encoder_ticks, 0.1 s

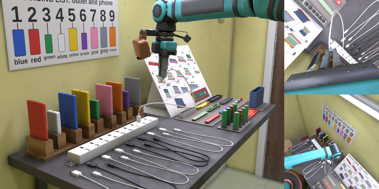R joints 7 4 89 3 85 -76, 704 -68 195, 3 6 -100, -93 37 0, 11. Base. Camera -55 753 384, 71 -67 -23, -69 -73 -1
2130,2096,3063,2086,3019,1183,11,0,0,2048

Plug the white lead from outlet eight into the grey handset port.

2089,2116,3032,1992,3045,1069,0,0,0,2048
